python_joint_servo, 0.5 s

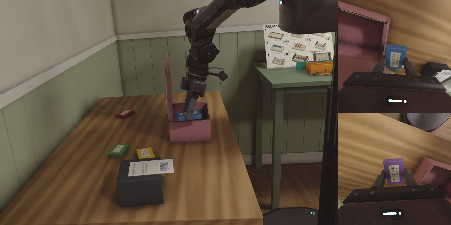R joints 71 54 -89 106 -74 -19 118, 450 -222 125, 10 2 -99, -36 93 -2, 49. L joints 87 37 -112 105 -63 -25 165, 486 151 123, 30 5 -95, -17 99 0, 49. Torso joints 828. Base. Camera 471 1202 483, 7 -95 -32, -100 -5 -7
right.servo_j([1.232, 0.936, -1.552, 1.843, -1.289, -0.331, 2.051])
right.gripper.move(0.049)
left.servo_j([1.523, 0.641, -1.960, 1.831, -1.098, -0.443, 2.884])
left.gripper.move(0.049)
torso.move(0.828)
base.move(0.000, 0.000, 0.000)

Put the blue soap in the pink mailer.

right.servo_j([1.195, 0.911, -1.517, 1.870, -1.311, -0.404, 2.467])
right.gripper.move(0.038)
left.servo_j([1.486, 0.339, -1.909, 1.672, -1.128, -0.424, 2.871])
left.gripper.move(0.038)
torso.move(0.830)
